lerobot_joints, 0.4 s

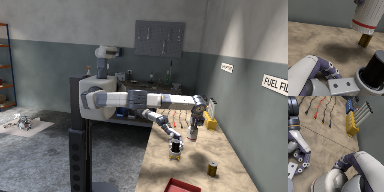R joints 104 28 -111 56 139 -63 -58, 682 -149 1069, -1 0 -100, 28 96 0, 50, tips 15 14 124, 25 79 125, 6 79 125, -10 43 56, -22 41 51. L joints 42 21 -59 92 33 -41 78, 595 -81 902, 0 -77 -64, -100 0 0, 28, tips 14 -26 124, 24 -69 126, 6 -69 125, -10 -43 56, -22 -42 51. Torso joints 714. Base. Camera 515 -1205 1531, -13 96 -26, 99 15 7
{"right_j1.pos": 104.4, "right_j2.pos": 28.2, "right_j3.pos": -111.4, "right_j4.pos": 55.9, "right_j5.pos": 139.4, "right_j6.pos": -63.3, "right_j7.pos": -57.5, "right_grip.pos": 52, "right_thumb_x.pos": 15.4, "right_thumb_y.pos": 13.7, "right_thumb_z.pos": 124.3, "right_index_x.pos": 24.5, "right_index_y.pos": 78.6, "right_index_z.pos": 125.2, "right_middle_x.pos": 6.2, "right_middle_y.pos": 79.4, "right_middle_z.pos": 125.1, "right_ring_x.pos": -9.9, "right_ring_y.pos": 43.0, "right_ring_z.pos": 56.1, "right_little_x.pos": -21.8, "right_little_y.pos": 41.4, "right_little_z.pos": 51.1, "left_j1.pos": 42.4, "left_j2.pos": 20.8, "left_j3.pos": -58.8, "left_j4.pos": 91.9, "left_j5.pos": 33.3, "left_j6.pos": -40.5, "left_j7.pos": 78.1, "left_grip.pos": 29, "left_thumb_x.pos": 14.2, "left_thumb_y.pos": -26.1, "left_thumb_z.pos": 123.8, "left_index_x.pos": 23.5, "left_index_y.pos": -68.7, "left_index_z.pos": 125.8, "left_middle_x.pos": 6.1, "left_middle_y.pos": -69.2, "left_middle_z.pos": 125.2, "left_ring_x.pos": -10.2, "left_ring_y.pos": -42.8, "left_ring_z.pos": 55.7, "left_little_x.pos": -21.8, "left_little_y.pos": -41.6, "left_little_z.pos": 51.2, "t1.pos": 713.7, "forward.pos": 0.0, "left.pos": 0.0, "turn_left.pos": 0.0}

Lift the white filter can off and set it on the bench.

{"right_j1.pos": 102.4, "right_j2.pos": 28.0, "right_j3.pos": -121.7, "right_j4.pos": 63.8, "right_j5.pos": 132.0, "right_j6.pos": -39.2, "right_j7.pos": -32.3, "right_grip.pos": 37, "right_thumb_x.pos": 18.8, "right_thumb_y.pos": 48.8, "right_thumb_z.pos": 115.2, "right_index_x.pos": 22.7, "right_index_y.pos": 61.0, "right_index_z.pos": 121.5, "right_middle_x.pos": 6.0, "right_middle_y.pos": 62.0, "right_middle_z.pos": 120.2, "right_ring_x.pos": -10.0, "right_ring_y.pos": 43.3, "right_ring_z.pos": 56.0, "right_little_x.pos": -21.4, "right_little_y.pos": 41.4, "right_little_z.pos": 51.0, "left_j1.pos": 42.5, "left_j2.pos": 20.9, "left_j3.pos": -58.8, "left_j4.pos": 91.8, "left_j5.pos": 33.4, "left_j6.pos": -40.6, "left_j7.pos": 78.1, "left_grip.pos": 13, "left_thumb_x.pos": 16.6, "left_thumb_y.pos": -58.0, "left_thumb_z.pos": 111.0, "left_index_x.pos": 21.6, "left_index_y.pos": -52.8, "left_index_z.pos": 121.4, "left_middle_x.pos": 5.6, "left_middle_y.pos": -53.7, "left_middle_z.pos": 119.2, "left_ring_x.pos": -10.6, "left_ring_y.pos": -42.3, "left_ring_z.pos": 55.8, "left_little_x.pos": -21.2, "left_little_y.pos": -40.7, "left_little_z.pos": 52.0, "t1.pos": 712.5, "forward.pos": 0.0, "left.pos": 0.0, "turn_left.pos": 0.0}
